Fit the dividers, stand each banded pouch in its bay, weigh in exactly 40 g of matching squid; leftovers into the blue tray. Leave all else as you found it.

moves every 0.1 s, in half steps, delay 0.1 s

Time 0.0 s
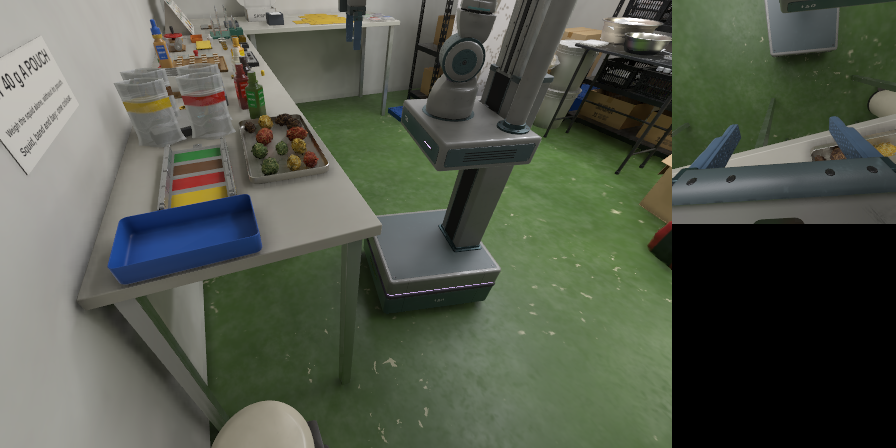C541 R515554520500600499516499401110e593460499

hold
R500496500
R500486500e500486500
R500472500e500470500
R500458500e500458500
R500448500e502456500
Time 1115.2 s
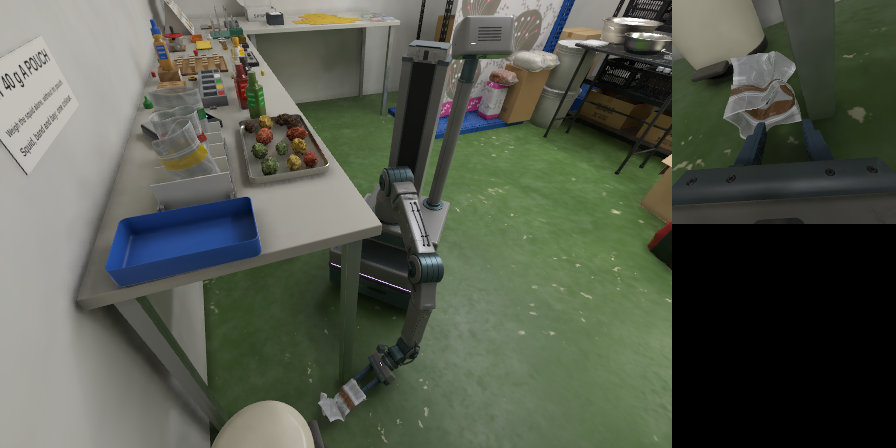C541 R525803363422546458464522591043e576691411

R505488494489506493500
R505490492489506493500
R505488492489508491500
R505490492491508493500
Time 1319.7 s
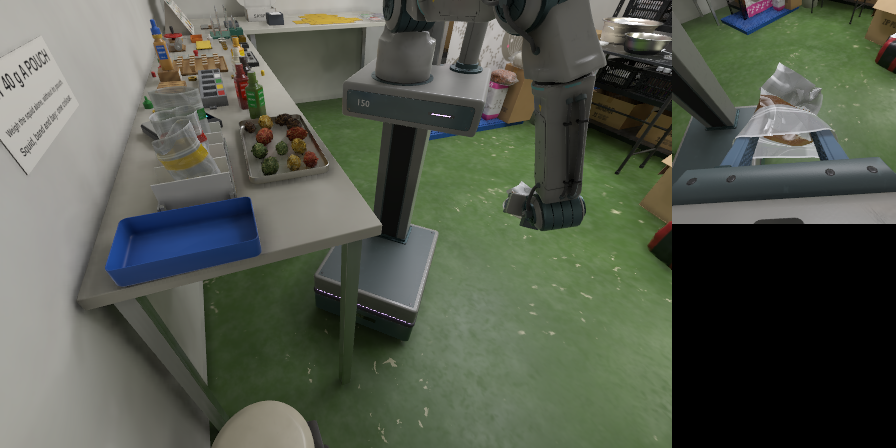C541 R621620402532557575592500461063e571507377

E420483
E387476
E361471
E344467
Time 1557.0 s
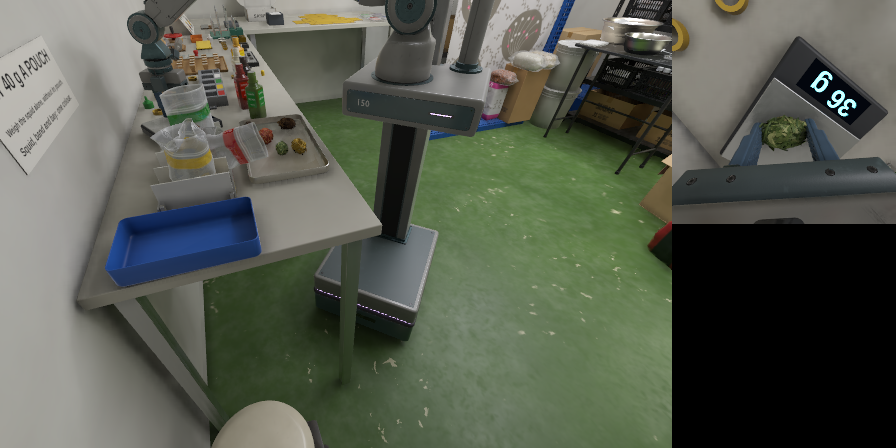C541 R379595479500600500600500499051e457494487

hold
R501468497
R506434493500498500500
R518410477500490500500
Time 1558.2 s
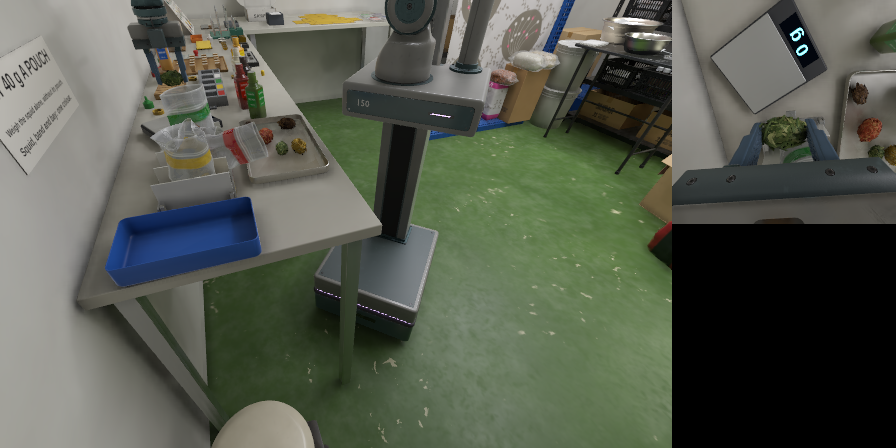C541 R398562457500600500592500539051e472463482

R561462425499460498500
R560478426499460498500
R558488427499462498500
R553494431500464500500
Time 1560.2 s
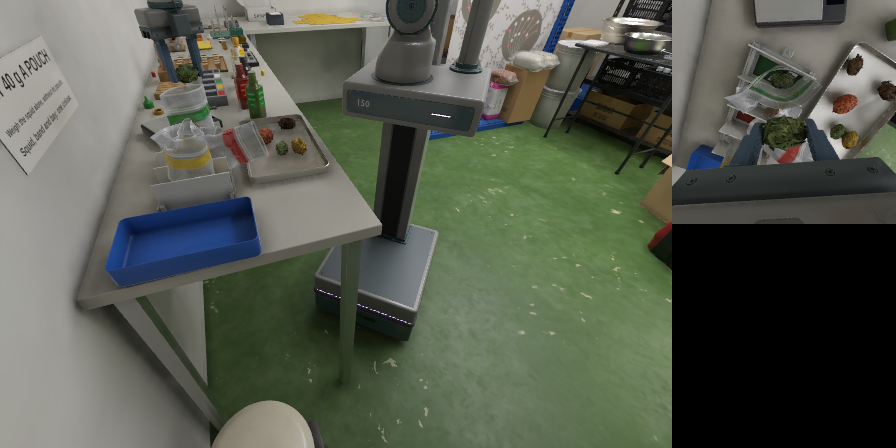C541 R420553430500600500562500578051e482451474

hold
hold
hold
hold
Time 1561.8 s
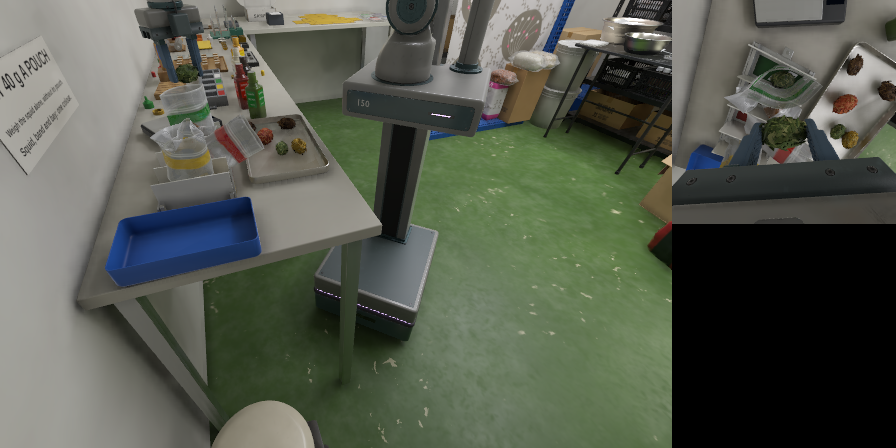C541 R420553430500600500562500578051e482451474

hold
hold
hold
hold
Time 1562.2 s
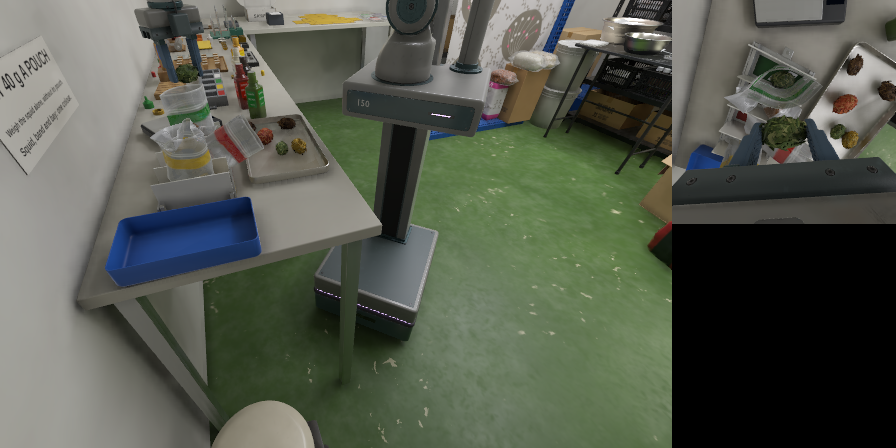C541 R420553430500600500562500578051e482451474

hold
hold
hold
hold
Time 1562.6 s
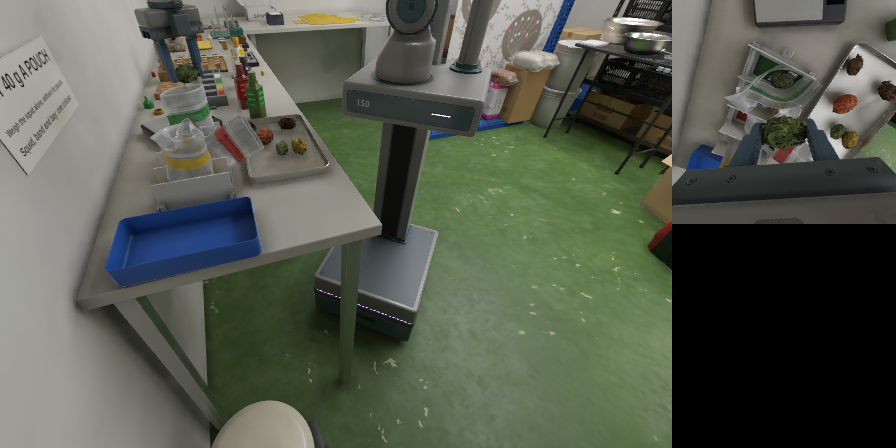C541 R420553430500600500562500578051e482451474

hold
hold
hold
hold
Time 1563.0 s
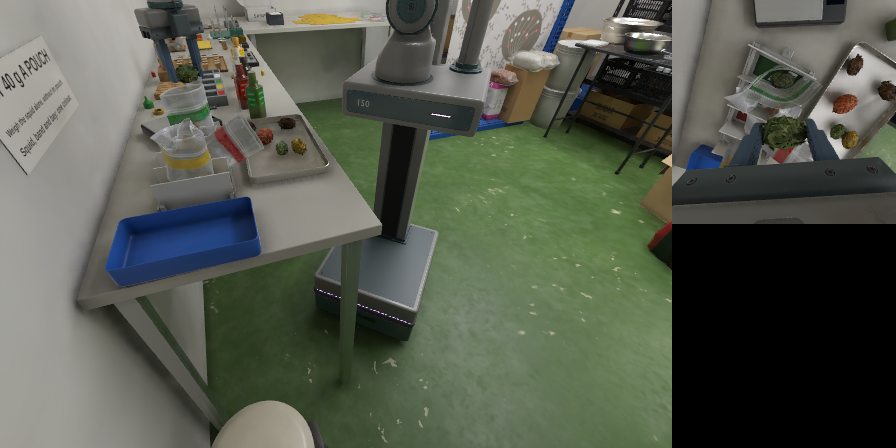C541 R420553430500600500562500578051e482451474

hold
hold
hold
hold
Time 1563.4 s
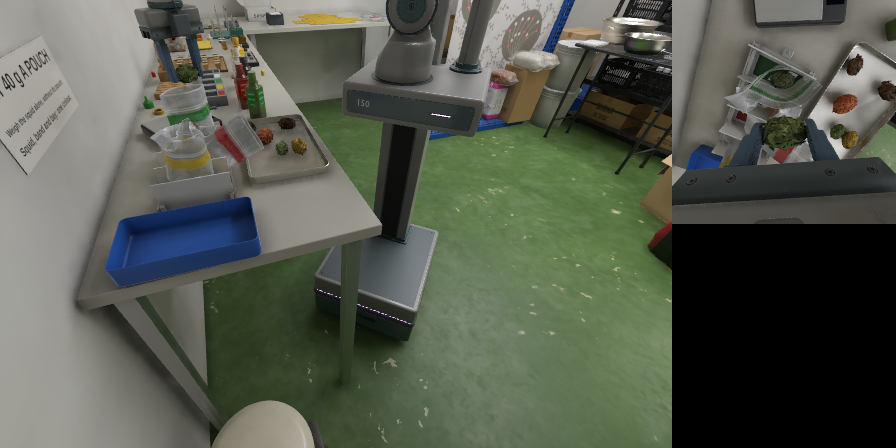C541 R420553430500600500562500578051e482451474

hold
hold
hold
hold
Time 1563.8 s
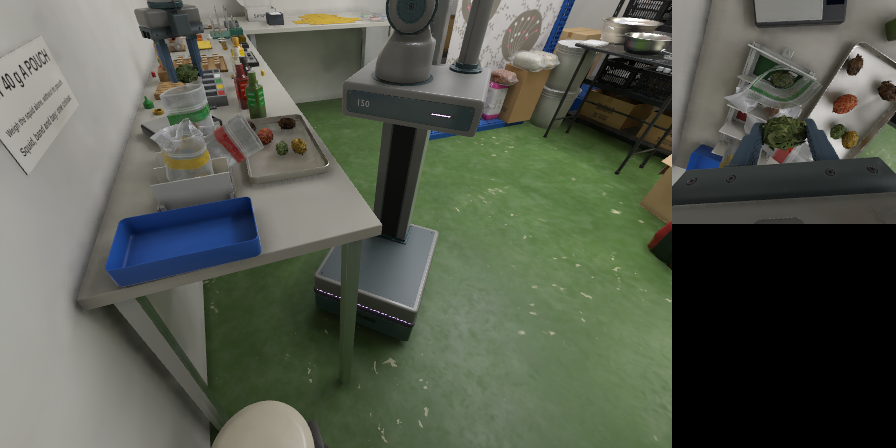C541 R420553430500600500562500578051e482451474

hold
hold
hold
hold
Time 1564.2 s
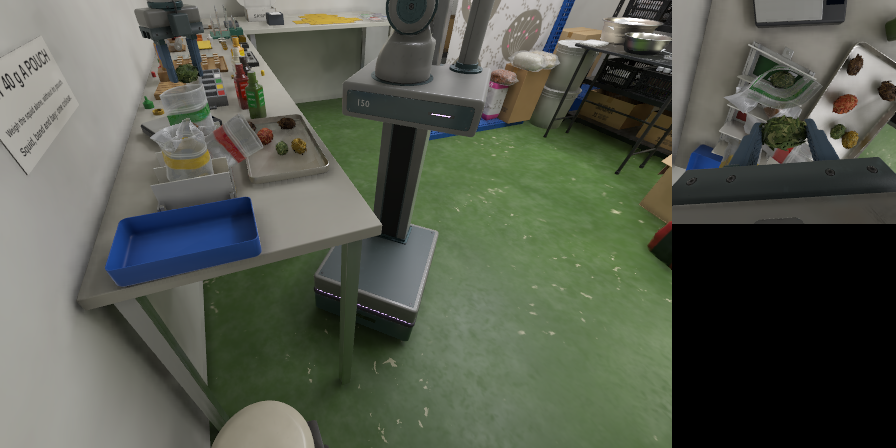C541 R420553430500600500562500578051e482451474

hold
hold
hold
hold
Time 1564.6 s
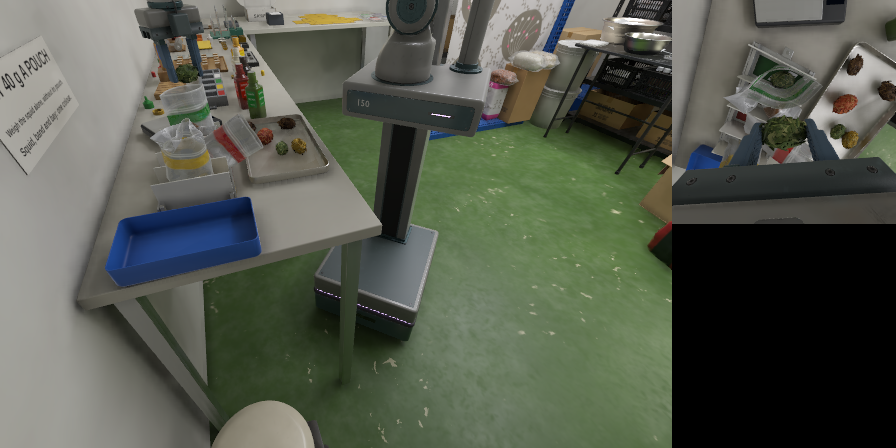C541 R420553430500600500562500578051e482451474

hold
hold
hold
hold
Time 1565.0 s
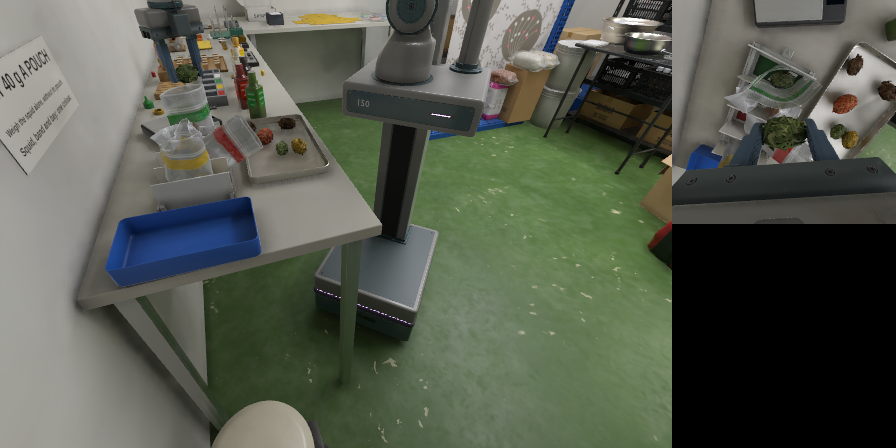C541 R420553430500600500562500578051e482451474

hold
hold
hold
hold
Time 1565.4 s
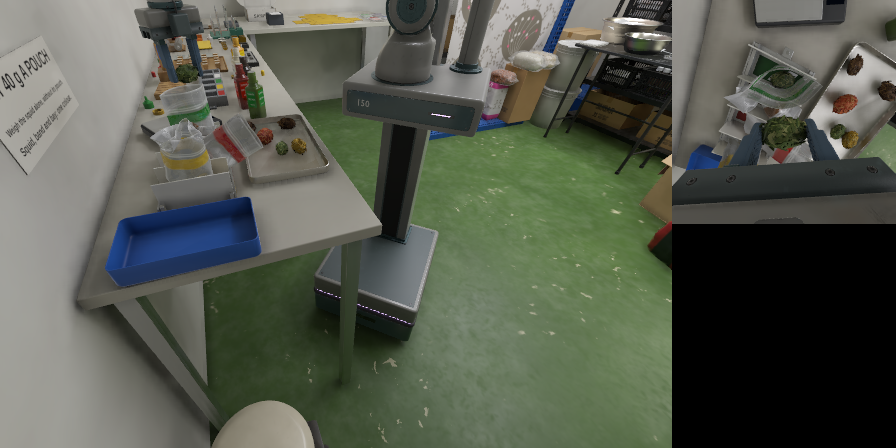C541 R420553430500600500562500578051e482451474

hold
hold
hold
hold
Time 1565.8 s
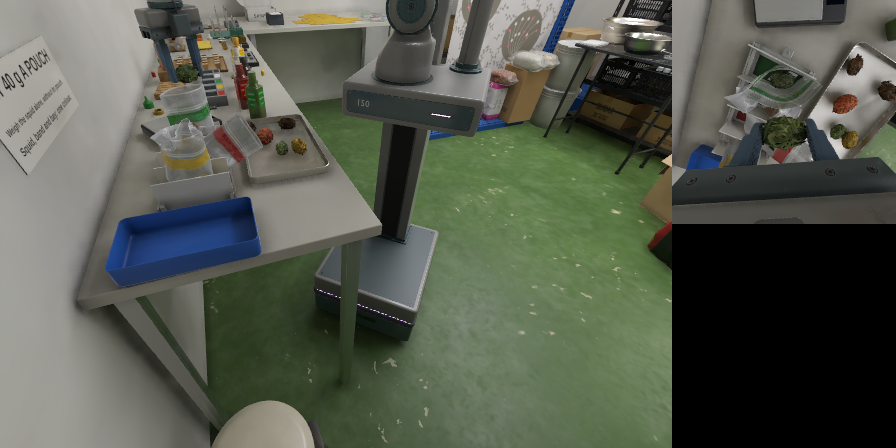C541 R420553430500600500562500578051e482451474

hold
hold
hold
hold
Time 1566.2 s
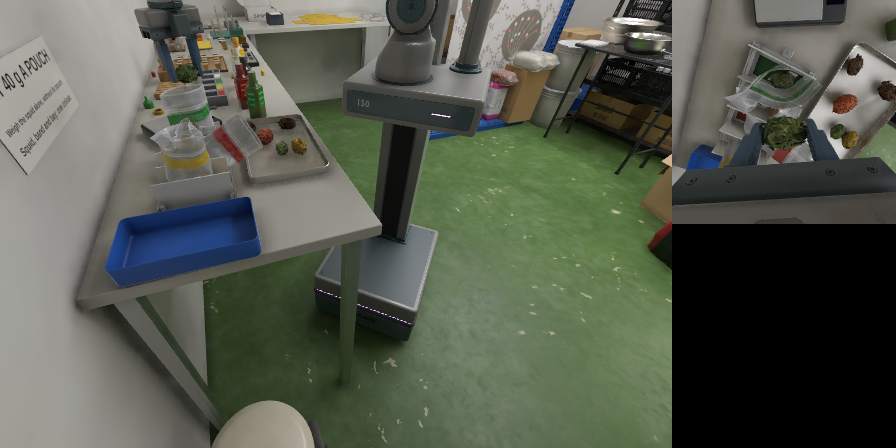C541 R420553430500600500562500578051e482451474

hold
hold
hold
hold
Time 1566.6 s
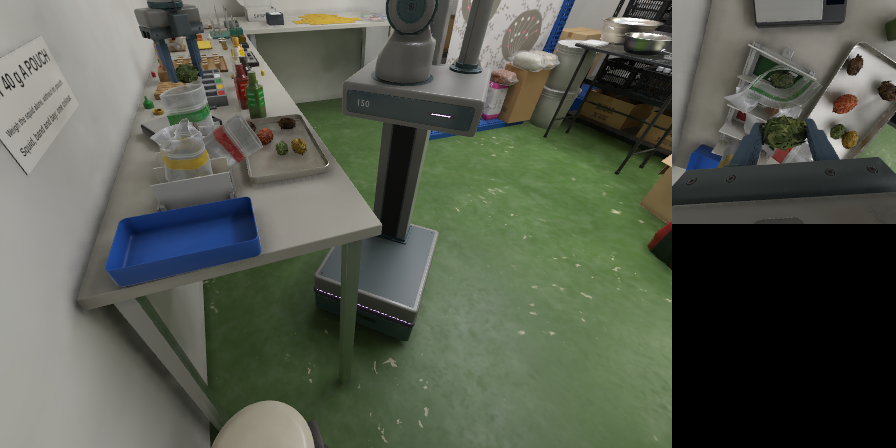C541 R420553430500600500562500578051e482451474

hold
hold
hold
hold
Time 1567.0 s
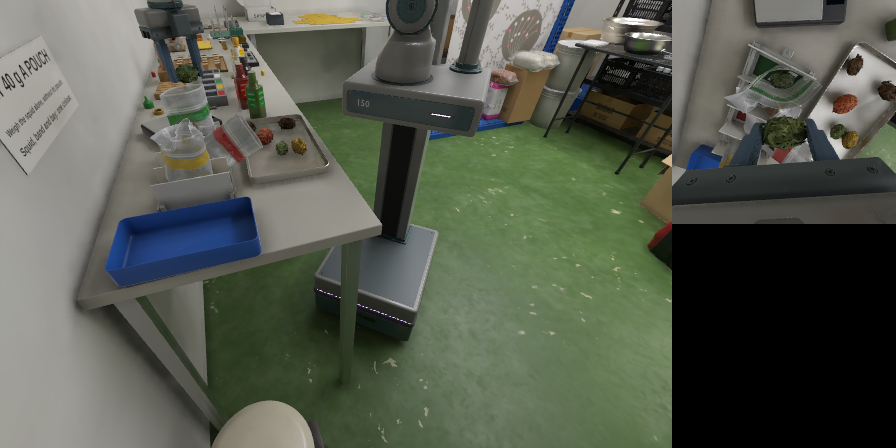C541 R420553430500600500562500578051e482451474

hold
hold
hold
hold
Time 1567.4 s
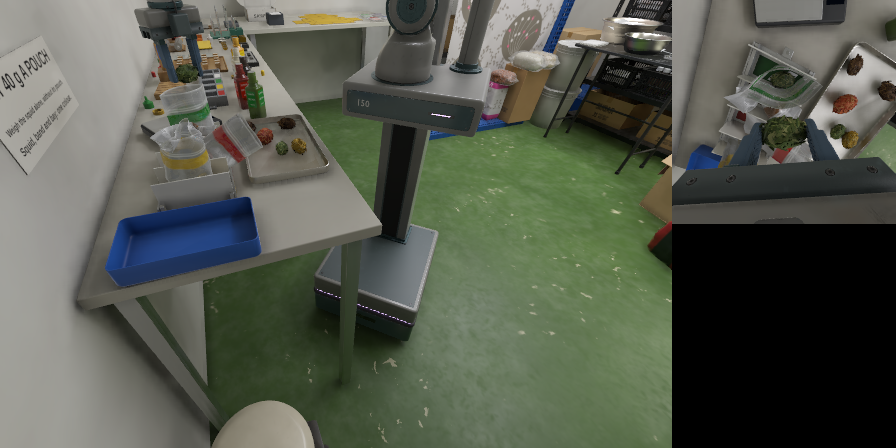C541 R420553430500600500562500578051e482451474

hold
hold
hold
hold
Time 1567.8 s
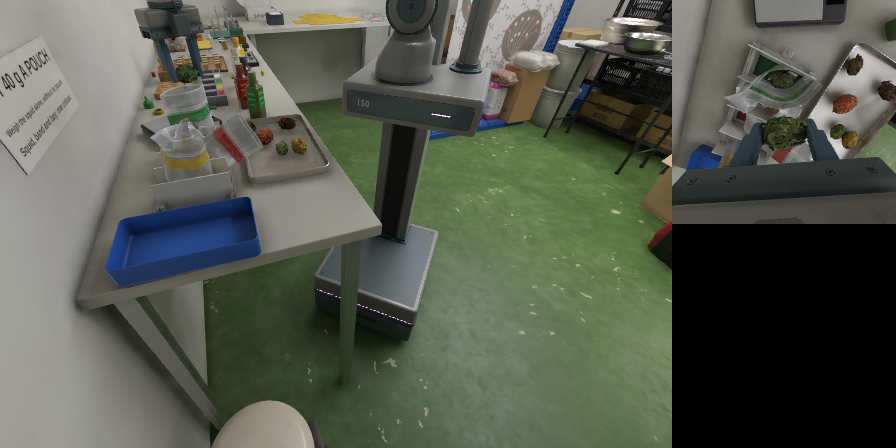C541 R420553430500600500562500578051e482451474

hold
R477510518
R459526535
R458546538
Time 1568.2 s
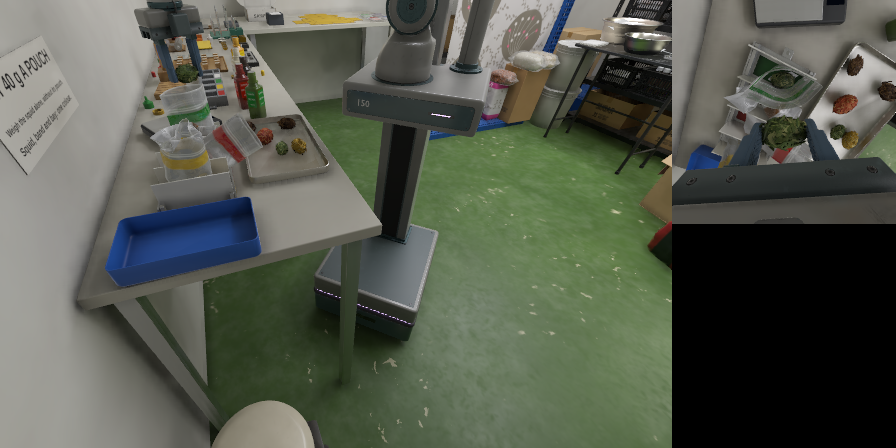C541 R419553430500600500562500578051e481452475

R471560523e464540513
R487568510
R494574502
R498572501
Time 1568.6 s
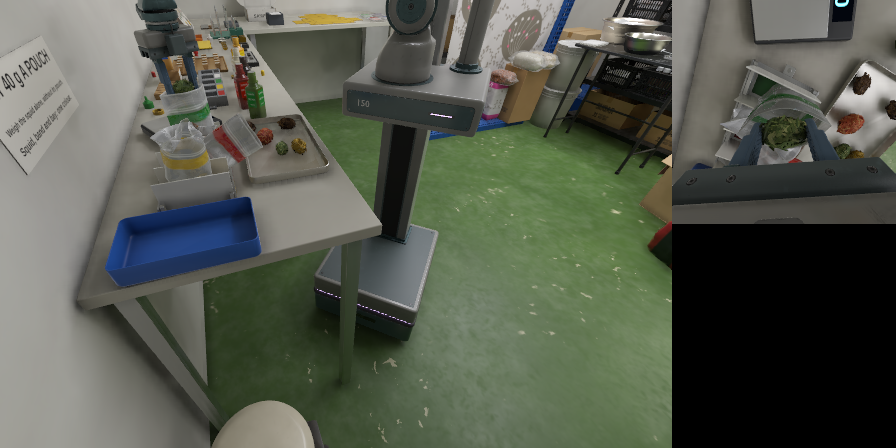C541 R412565436500600500562500578051e474459477

R500564500500500500505
R500538500
hold
hold
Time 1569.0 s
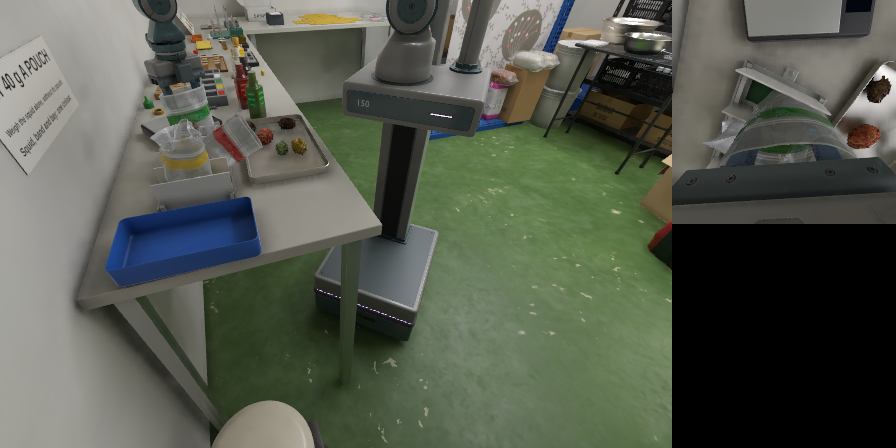C541 R411577436500600500563500578056e469465476

hold
hold
hold
hold
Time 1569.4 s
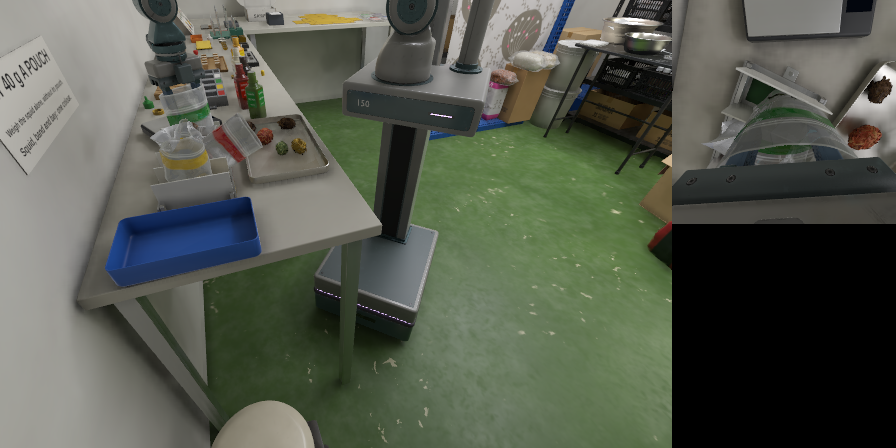C541 R411577436500600500563500578056e469465476

hold
hold
hold
hold
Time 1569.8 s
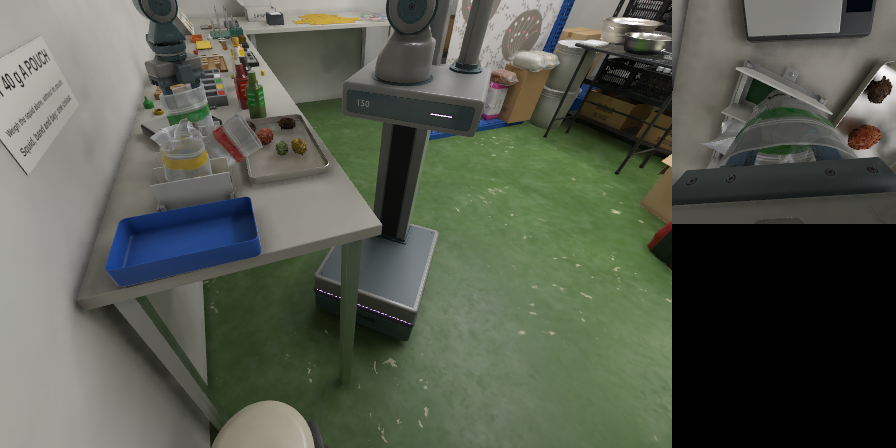C541 R411577436500600500563500578056e469465476

hold
hold
hold
hold
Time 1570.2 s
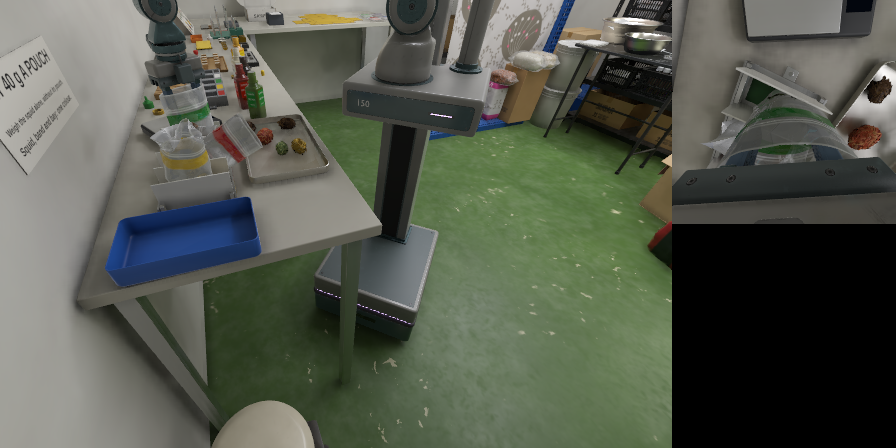C541 R411577436500600500563500578056e469465476

hold
hold
hold
hold
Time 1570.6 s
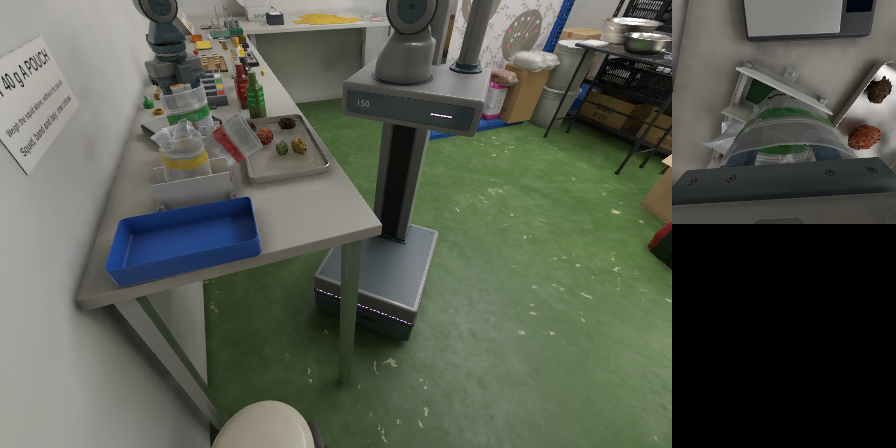C541 R411577436500600500563500578056e469465476

hold
hold
hold
hold
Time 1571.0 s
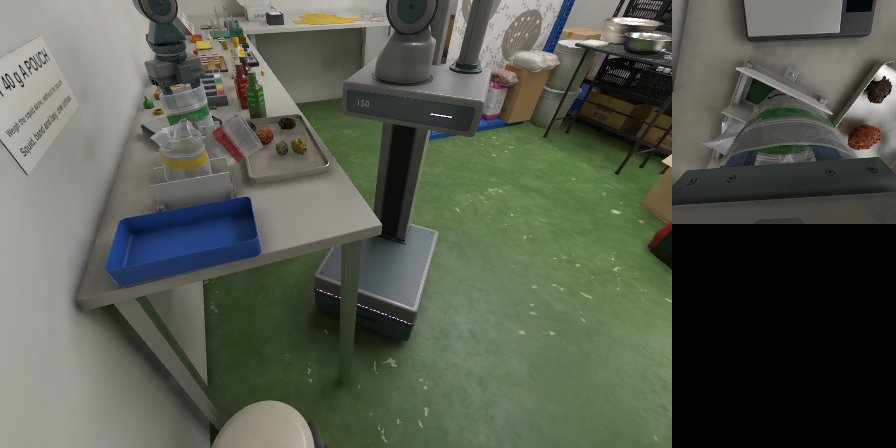C541 R411577436500600500563500578056e469465476

hold
hold
hold
hold
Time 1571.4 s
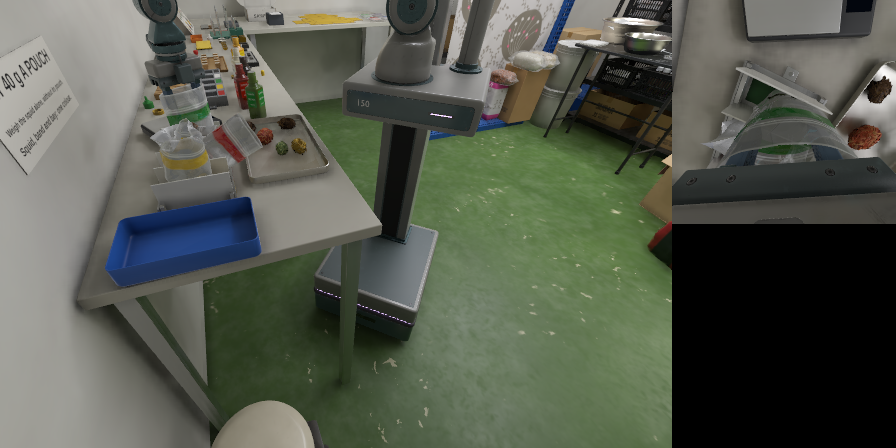C541 R411577436500600500563500578056e469465476

R500500500500500500475
hold
hold
hold
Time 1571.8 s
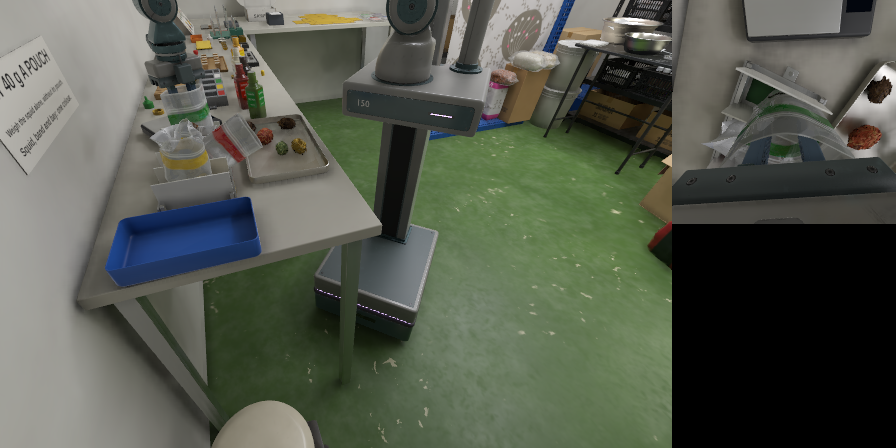C541 R411577436500600500563500578031e469465476

hold
R500482500
R502452499
R503420501
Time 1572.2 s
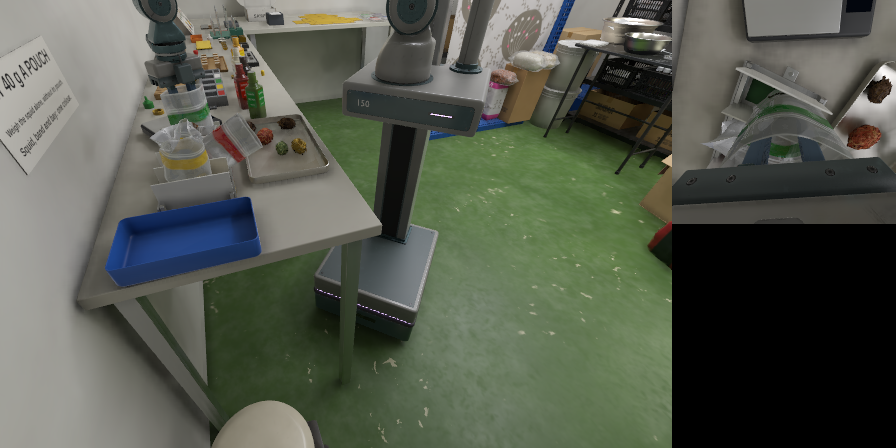C541 R411576436500600500562500578031e470465476

R503400501
R521408493500506500500
R550432479500516500500
R578460468500524500500
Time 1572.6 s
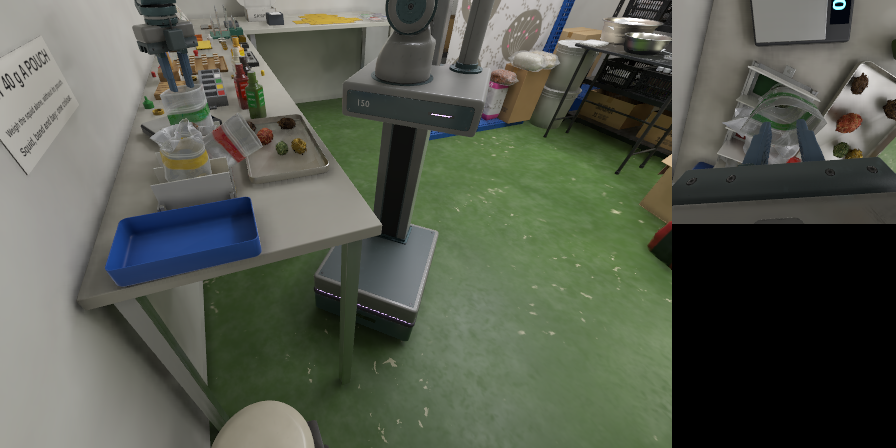C541 R413559436500600500564500577031e477456477

R593480464500530500500
R601492461500532500500e556452478
R604496457499534498500
R600502455499532498500
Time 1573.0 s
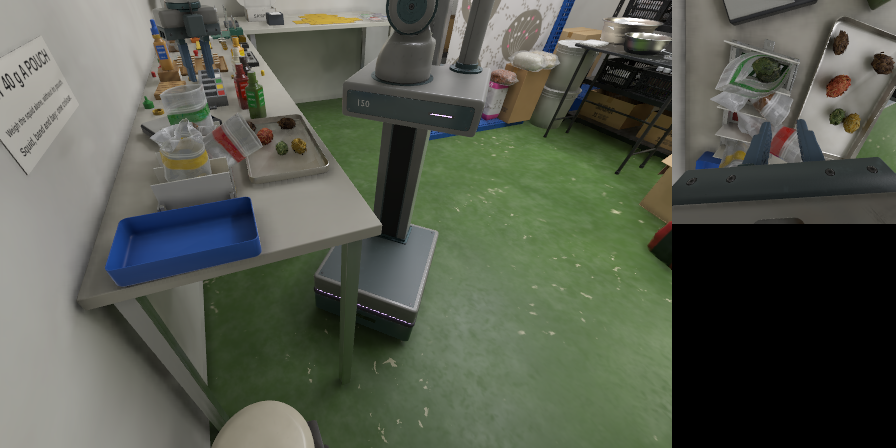C541 R430553429499600500577501563031e489445473

R596510450499528498500
R591520443500524500500
R587528439500522500500
R576530443500520500500
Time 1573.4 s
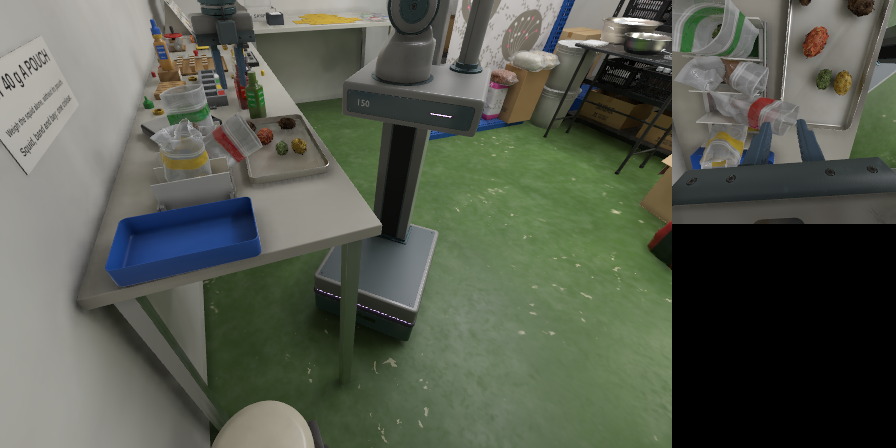C541 R450555420499600500589500546031e498438466

R562526451499516498500
R539516470499510498500
R518508486
hold
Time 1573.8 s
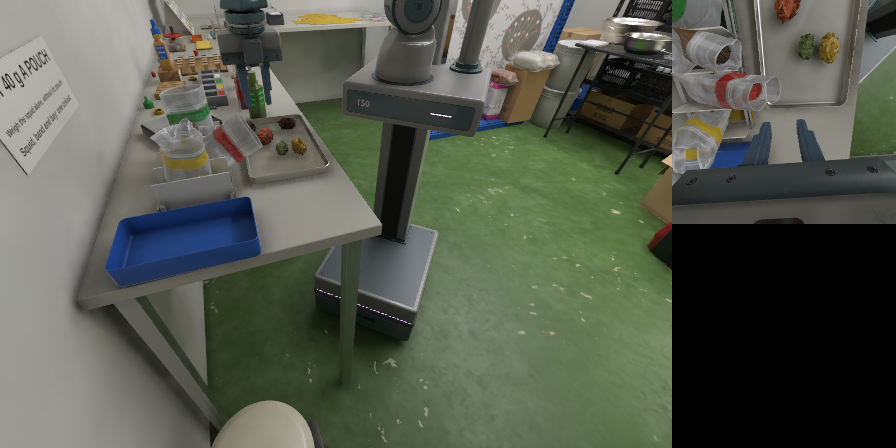C541 R463560410500600500594500535031e500438458

hold
hold
hold
hold
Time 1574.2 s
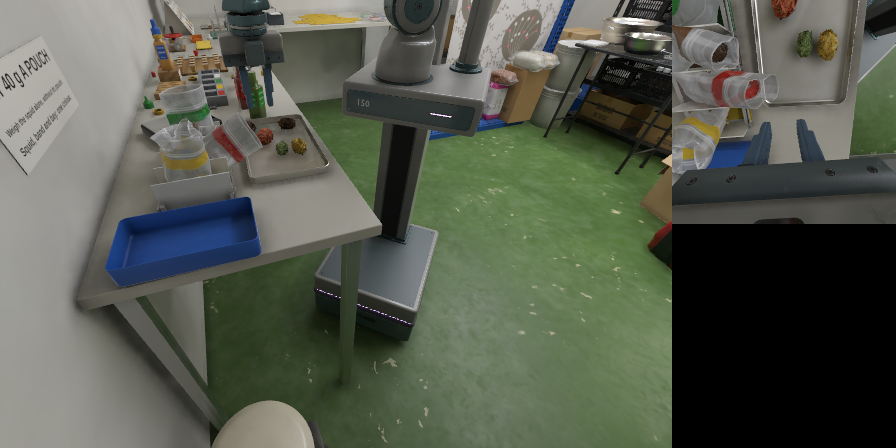C541 R464560410500600500594500535031e500438458

hold
hold
hold
hold
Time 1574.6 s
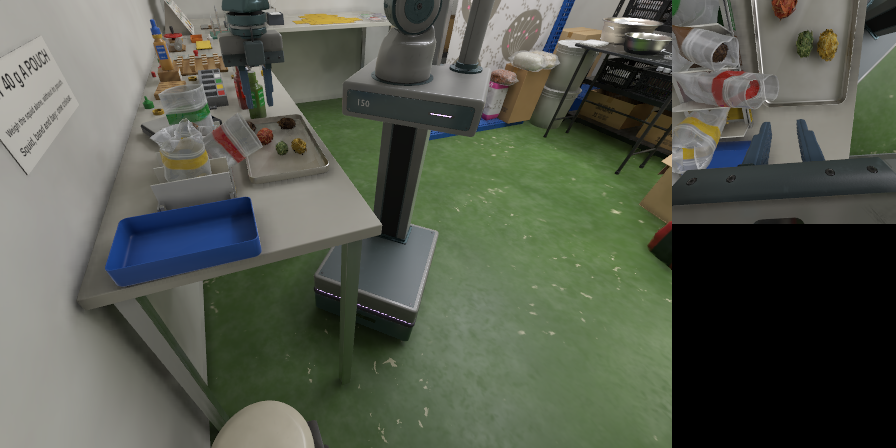C541 R464560410500600500594500535031e500438458

hold
hold
hold
hold
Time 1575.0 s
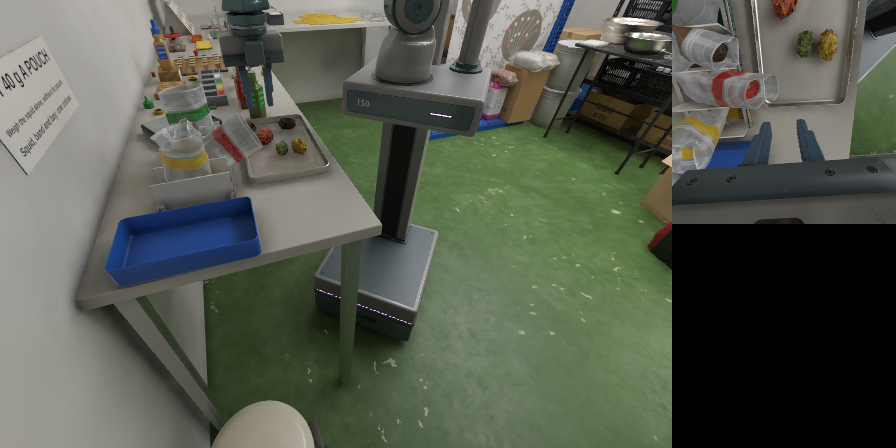C541 R464560410500600500594500535031e500438458

hold
hold
hold
hold
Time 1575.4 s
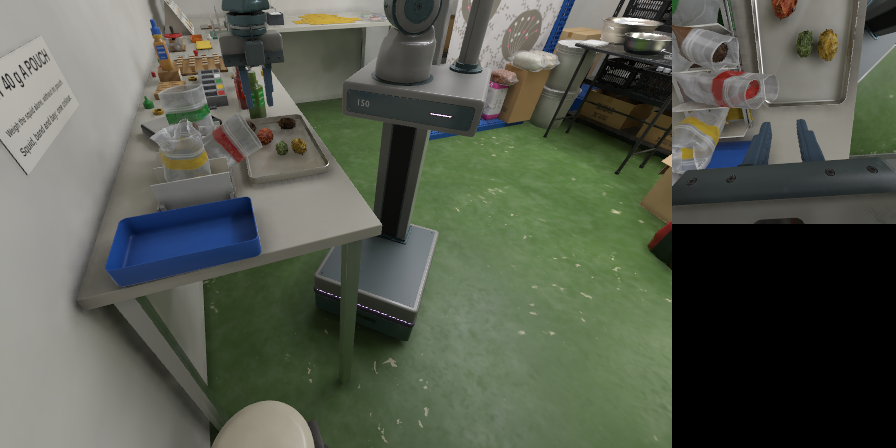C541 R464560410500600500594500535031e500438458

hold
hold
hold
hold
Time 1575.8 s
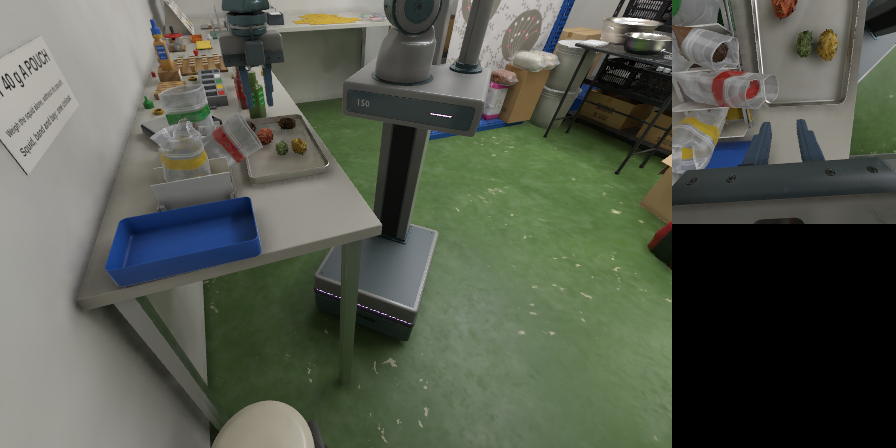C541 R464560410500600500594500535031e500438458

hold
hold
hold
hold
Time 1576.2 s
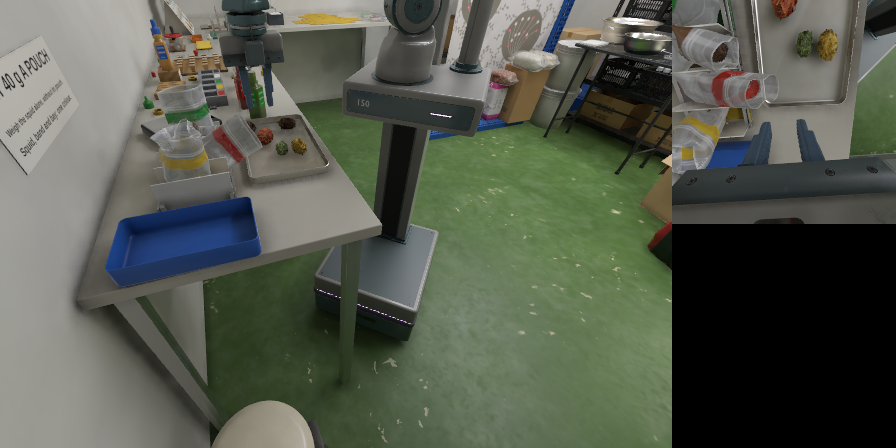C541 R464560410500600500594500535031e500438458

hold
hold
hold
hold
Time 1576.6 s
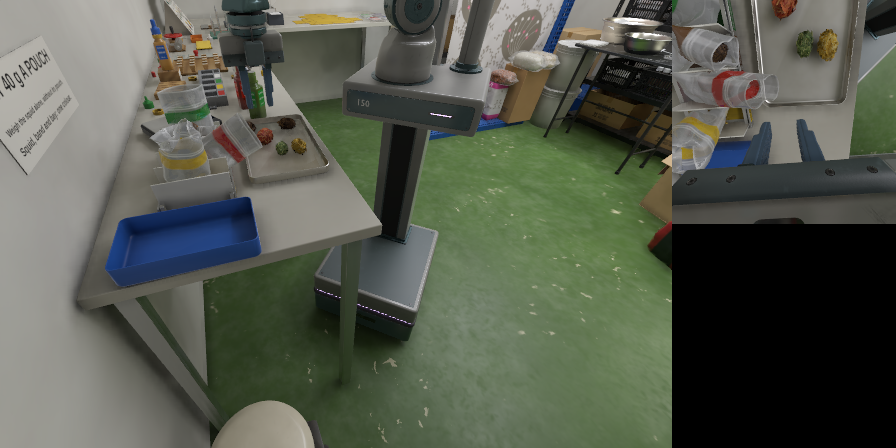C541 R464560410500600500594500535031e500438458

hold
hold
hold
hold
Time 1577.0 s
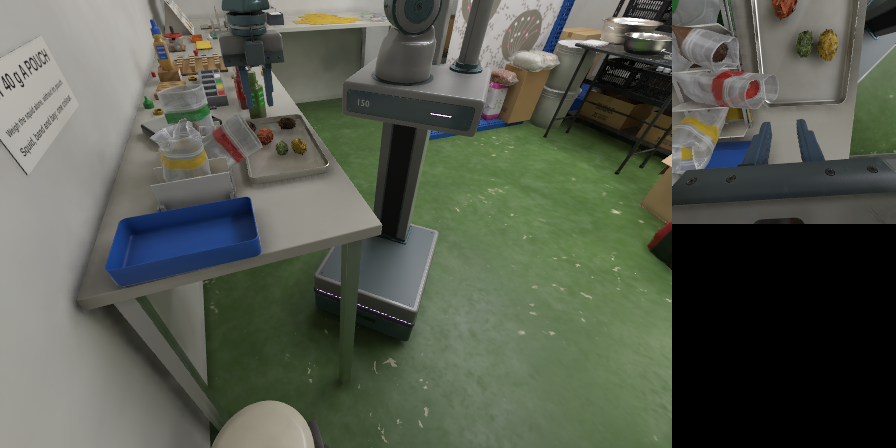C541 R464560410500600500594500535031e500438458

hold
hold
hold
hold
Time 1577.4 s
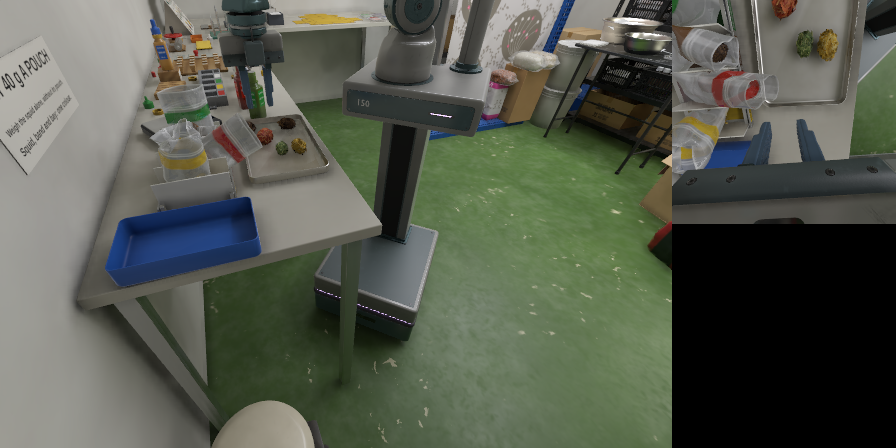C541 R464560410500600500594500535031e500438458

hold
hold
hold
hold
